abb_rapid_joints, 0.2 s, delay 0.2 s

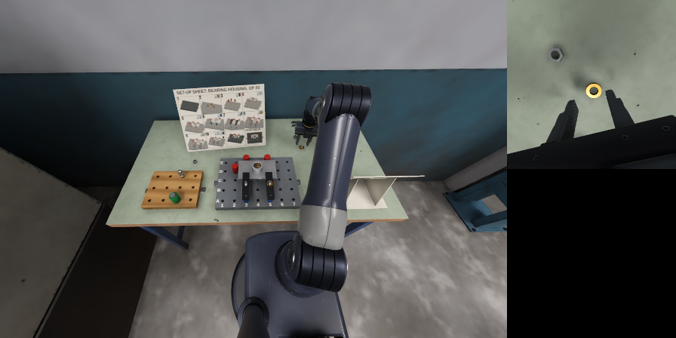R joints 12 58 61 0 61 -2, 624 -120 42, 1 0 -100, -18 -98 0, 44. Torso joints 530. Base. Head -1 55. Camera 14 151 695, 57 -1 -82, -2 -100 0
MoveAbsJ [12.1,58.0,60.7,0.2,60.7,-1.8], vmax, fine, tool0;
g_MoveTo 43.8;
Set_torso [530.2];
Set_base [0.0,0.0,0.0];
Set_head [-1.3,55.4];

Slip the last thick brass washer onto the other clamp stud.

MoveAbsJ [12.6,60.7,58.3,0.1,61.2,-2.3], vmax, fine, tool0;
Set_base [0.0,-0.1,0.0];
